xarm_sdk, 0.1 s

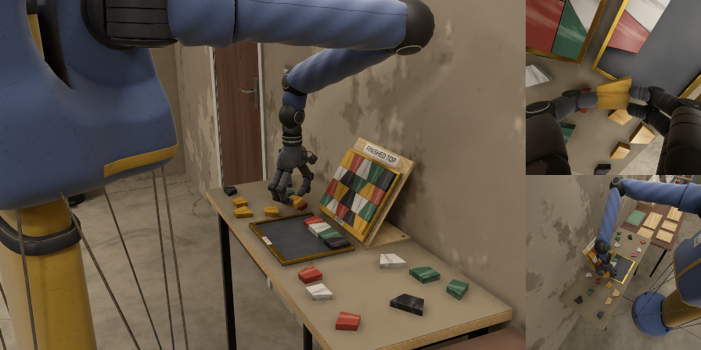R 613 -52 60, 0 0 -100, -99 -11 0, 44, tips 0 -35 159, 15 32 160, -15 33 160. Base. Camera -412 -1162 669, 60 73 -33, 76 -64 -4
arm.set_servo_cartesian([612.5, -52.4, 60.4, -180.0, 0.1, -83.5])
arm.set_gripper_position(248)
arm.move_thumb(0.0, -34.8, 159.2)
arm.move_index(15.2, 31.8, 160.4)
arm.move_middle(-15.2, 32.5, 159.9)
base.move(0.0, 0.0, 0.0)

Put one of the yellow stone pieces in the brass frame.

arm.set_servo_cartesian([599.7, -83.2, 59.3, -180.0, 0.2, -101.6])
arm.set_gripper_position(165)
arm.move_thumb(0.0, -23.6, 154.1)
arm.move_index(15.2, 22.3, 156.8)
arm.move_middle(-15.2, 24.3, 157.0)
